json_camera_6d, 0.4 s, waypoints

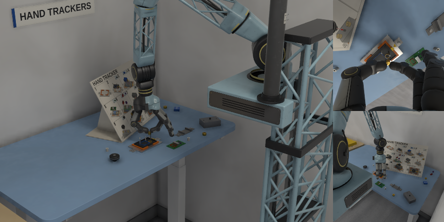R -73 91 2122, 8 93 36, 100 -10 2, 4, tips 0 -16 158, 30 95 177, 0 12 160, -30 94 176. Base. Camera 1791, 0 -93 -38
{"arm": {"position": [-0.073, 0.091, 2.122], "rotation": [-0.049, -0.361, 0.931, 0.995, -0.095, 0.015], "gripper": 0.004, "thumb": [0.000, -0.016, 0.158], "index": [0.030, 0.095, 0.177], "middle": [0.000, 0.012, 0.160], "ring": [-0.030, 0.094, 0.176]}, "base": [0.000, 0.000, 0.000]}

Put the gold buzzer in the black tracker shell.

{"arm": {"position": [-0.072, 0.105, 2.127], "rotation": [-0.049, -0.361, 0.931, 0.995, -0.095, 0.015], "gripper": 0.000, "thumb": [0.000, -0.011, 0.156], "index": [0.030, 0.095, 0.177], "middle": [0.000, 0.004, 0.156], "ring": [-0.030, 0.094, 0.176]}, "base": [0.000, 0.000, 0.000]}
